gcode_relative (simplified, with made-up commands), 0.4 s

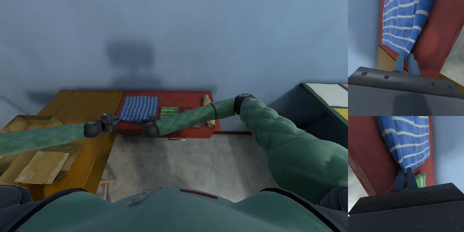R 621 148 784, 80 13 -58, 59 -1 81, 10. L 622 395 784, 79 -20 -58, -59 1 -81, 12. Base. Head 0 52. Camera 136 6 1434, 62 0 -79, 0 -100 0

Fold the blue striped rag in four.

T1 G91 G1 X-0.2 Y-0.1 Z1.1 A0.0 B0.0 C0.0 S15.4
T2 G91 G1 X-0.6 Y0.9 Z1.0 A0.0 B0.0 C0.0 S15.4
